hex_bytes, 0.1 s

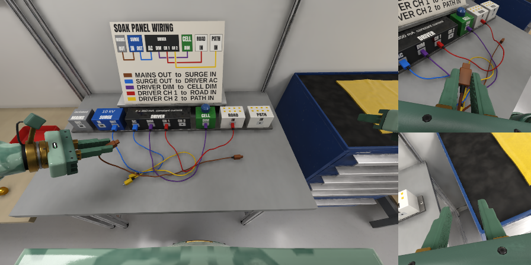R 487 327 304, 14 65 74, 98 0 -19, 40. L -260 374 246, 71 48 51, 58 0 -81, 17. Base. Head 0 52. Camera 562, 0 79 62, 100 0 0

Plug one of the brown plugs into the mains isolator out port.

800800800800800800A337626FE75B8E780676DFED800800800800800
